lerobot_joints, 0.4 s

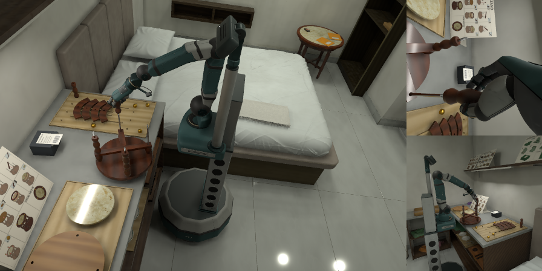R joints -18 -13 132 17 -41, 471 120 1089, 36 -30 -88, 65 76 0, 27, tips 15 25 124, 24 67 126, 6 67 125. Torso joints 591. Base. Camera -38 1192 2048, 4 -71 -71, -98 -16 11
{"j1.pos": -17.7, "j2.pos": -13.5, "j3.pos": 131.6, "j4.pos": 16.8, "j5.pos": -41.4, "grip.pos": 28, "thumb_x.pos": 15.4, "thumb_y.pos": 25.1, "thumb_z.pos": 124.3, "index_x.pos": 23.7, "index_y.pos": 66.9, "index_z.pos": 125.6, "middle_x.pos": 6.4, "middle_y.pos": 67.0, "middle_z.pos": 125.3, "t1.pos": 591.5, "forward.pos": 0.0, "left.pos": 0.0, "turn_left.pos": 0.0}

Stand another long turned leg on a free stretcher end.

{"j1.pos": -17.8, "j2.pos": -12.8, "j3.pos": 132.3, "j4.pos": 15.4, "j5.pos": -41.4, "grip.pos": 13, "thumb_x.pos": 16.4, "thumb_y.pos": 34.9, "thumb_z.pos": 121.9, "index_x.pos": 22.8, "index_y.pos": 61.6, "index_z.pos": 124.5, "middle_x.pos": 6.3, "middle_y.pos": 61.5, "middle_z.pos": 123.5, "t1.pos": 591.5, "forward.pos": 0.2, "left.pos": 0.0, "turn_left.pos": 0.0}
